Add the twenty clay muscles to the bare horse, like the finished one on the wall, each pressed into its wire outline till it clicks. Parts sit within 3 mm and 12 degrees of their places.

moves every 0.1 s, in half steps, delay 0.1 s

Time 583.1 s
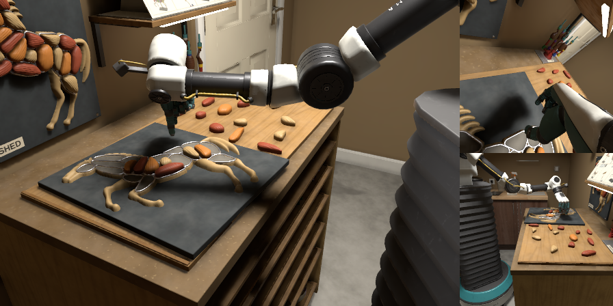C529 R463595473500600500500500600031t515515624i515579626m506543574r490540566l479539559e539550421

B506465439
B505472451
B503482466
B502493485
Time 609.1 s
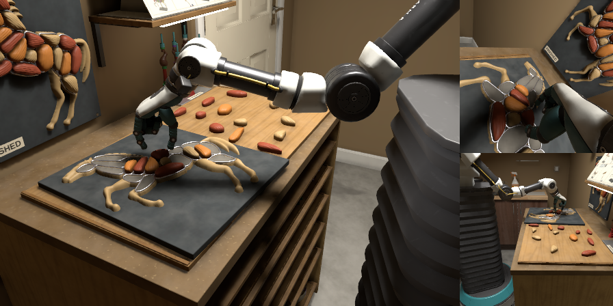C529 R453597446500600500400500505029t515516624i515577626m507543574r490540566l479539560e553559424

R468498500
R478500500
R492504499
R499510497
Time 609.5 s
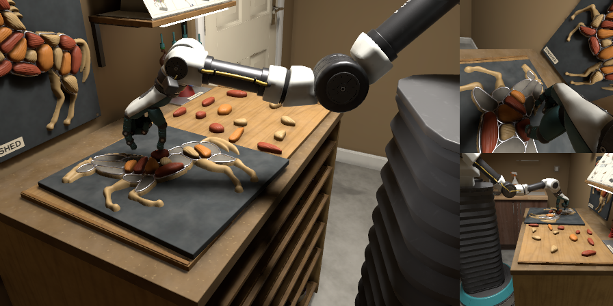C529 R447598446500600500400500505029t515516624i515577626m507543574r490540566l479539560e548555425

R503516497
R503522497
R503530497t500501500
R503532499
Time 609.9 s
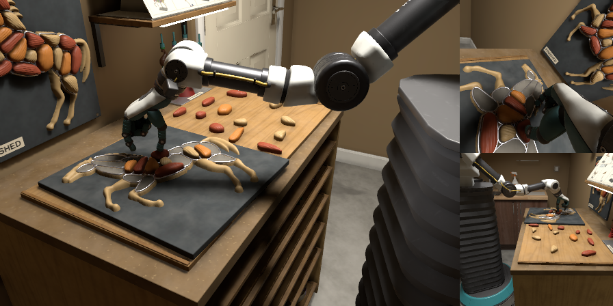C529 R447599446500600500400500505030t515515624i515577626m507543574r490540566l479539560e547554425

R504528500t500503501
R504510500
R505498498
R503510497t499503501
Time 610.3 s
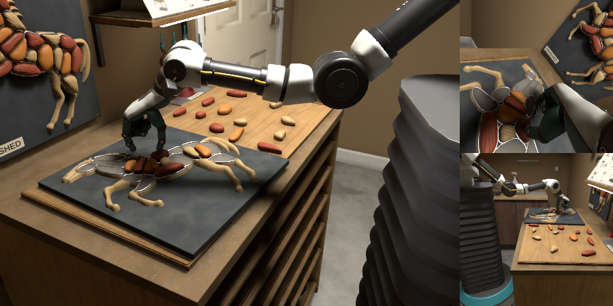C529 R447599446501600500400501505029t516516625i515577626m507543574r490540566l479539560e546553425

R503526497501498503500t499502500
R505532498
hold
Rt499504500
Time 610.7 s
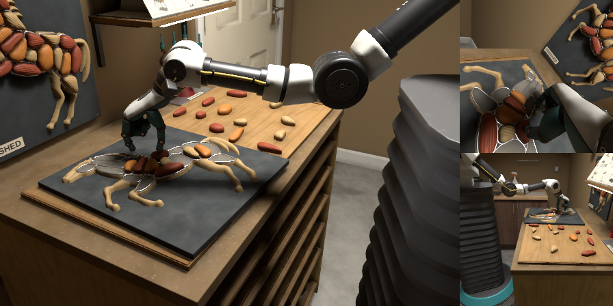C529 R447598446500600500400500504030t515515625i515577626m507543574r490540566l479539560e546553425

R504530500t499504500
R504518500
R505504498
R503494499
